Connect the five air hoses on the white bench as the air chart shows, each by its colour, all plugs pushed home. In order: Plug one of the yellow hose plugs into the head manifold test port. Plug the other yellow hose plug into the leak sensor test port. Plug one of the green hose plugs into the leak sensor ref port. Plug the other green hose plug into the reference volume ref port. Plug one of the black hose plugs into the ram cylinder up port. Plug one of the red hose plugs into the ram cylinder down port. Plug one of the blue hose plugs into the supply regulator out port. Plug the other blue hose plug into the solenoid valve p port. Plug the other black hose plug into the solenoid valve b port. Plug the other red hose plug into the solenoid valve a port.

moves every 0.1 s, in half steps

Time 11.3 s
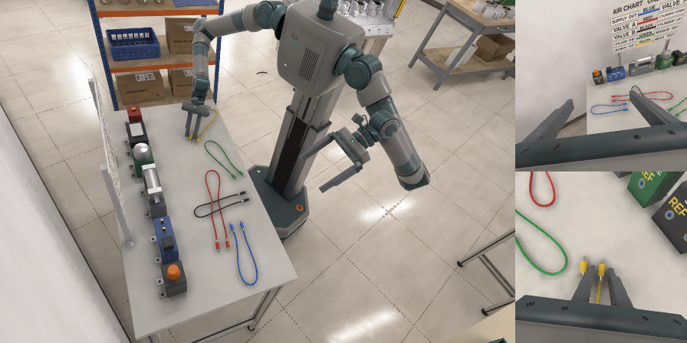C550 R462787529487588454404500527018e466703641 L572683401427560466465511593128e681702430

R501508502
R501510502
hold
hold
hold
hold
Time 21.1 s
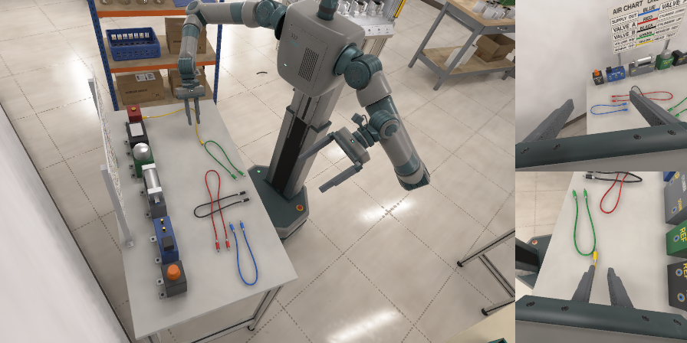C550 R468767532520588457410499457029e457686644 L572683401427560466465511593128e681702430

R540534478500478500500
R523526484
hold
hold
hold
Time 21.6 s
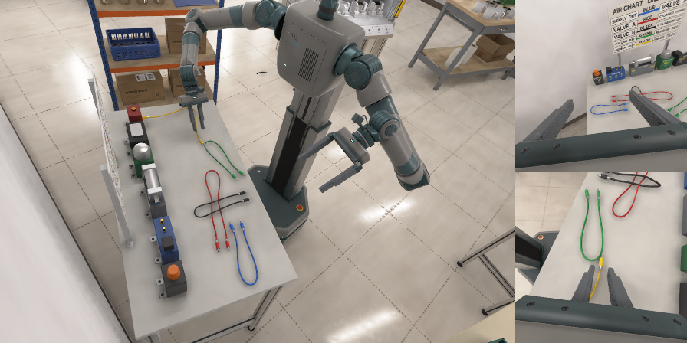C550 R473772529524588459414499448029e457692639 L572683401427560466465511593128e681702430

hold
hold
R498508505500500500492
R497520508
R504540498500502500500
R511554486
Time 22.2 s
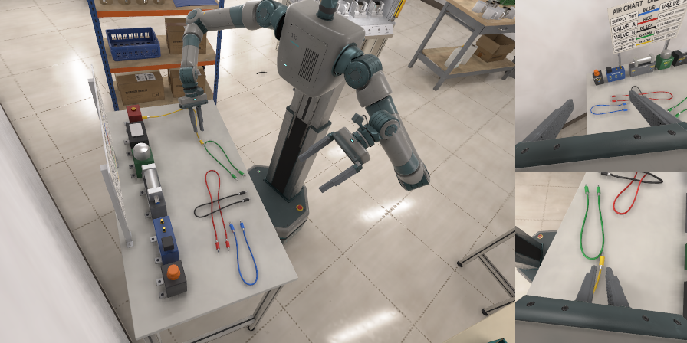C550 R472775530524588459414500448021e458693639 L572683401427560466465511593128e681702430

R515558477500502500500
R513552476500502500500
R511540481e506530475
R509530487
R511518486
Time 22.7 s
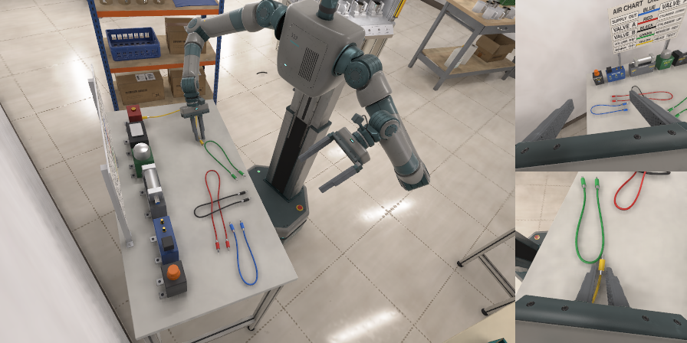C550 R475786525524588459414500449021e460701635 L572683401427560466465511593128e681702430

R513508485
R511500486
R510496488
R505496493
R503500496500500500490
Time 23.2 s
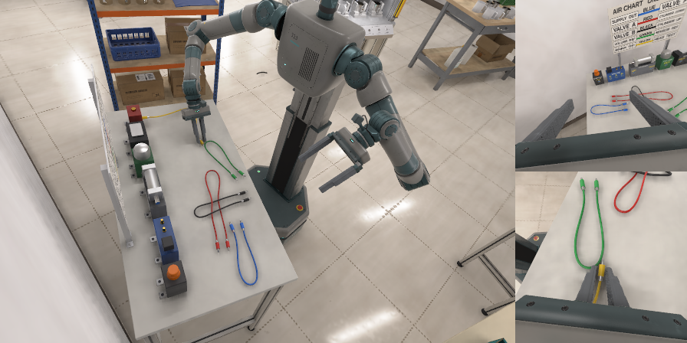C550 R477786523524588459414500449021e460703632 L572683401427560466465511593128e681702430

R502506499
R501512502
R501512502
hold
hold
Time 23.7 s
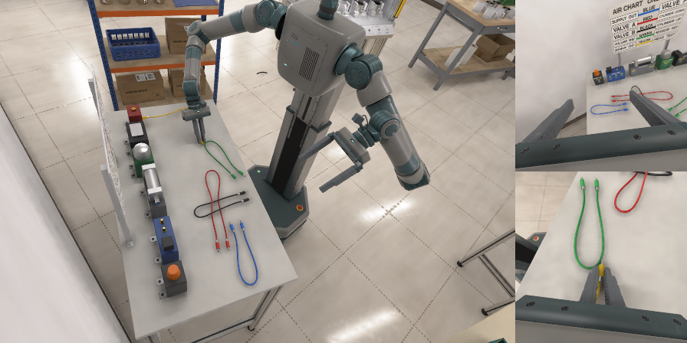C550 R477787522524588459414500449013e460704632 L572683401427560466465511593128e681702430

hold
R501486502501500502493
R498464501501502502493
R498440501500516500494
R492426502500530500500
R488426503500540500500
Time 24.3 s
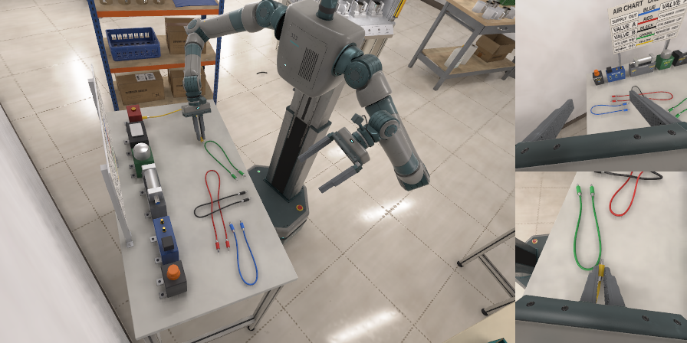C550 R476780522521588458410500455012e460701634 L572683401427560466465511593128e681702430

R479434503500544500500
R470444503500548500500
R462456503499548498500
R457466503498548501500
R453476505498548501500
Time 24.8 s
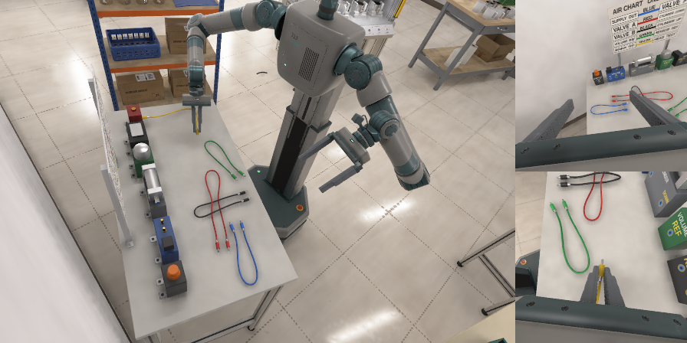C550 R470769523507588453401500486012e460698638 L572683401427560466465511593128e681702430

R452484506498548501500
R452490506500548500500
R452494506500548500500
R451496504501548502500e508520494
R452498506501548502500
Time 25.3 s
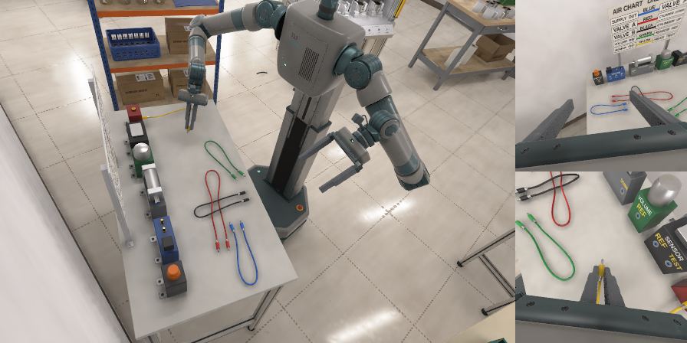C550 R460767524491588453402501519013e463700640 L572683401427560466465511593128e681702430

R451498504501548502500
R453498505500548500500
R452498506500548500500
R452498506500548500500
R452498506501550502500
